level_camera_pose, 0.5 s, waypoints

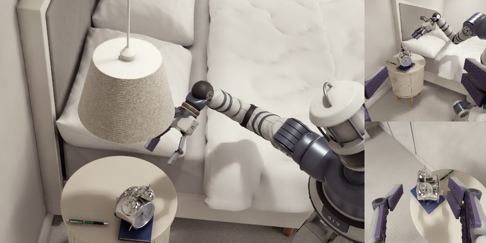R 37 1221 1133, -51 62 -60, -73 5 68, 78. L 319 1147 651, -38 14 92, 92 -5 39, 120. Camera 1490, 6 69 72, 100 -8 0
R509805533449562440427505568078 L580787413462514592592495539120

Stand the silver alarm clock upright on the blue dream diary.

done
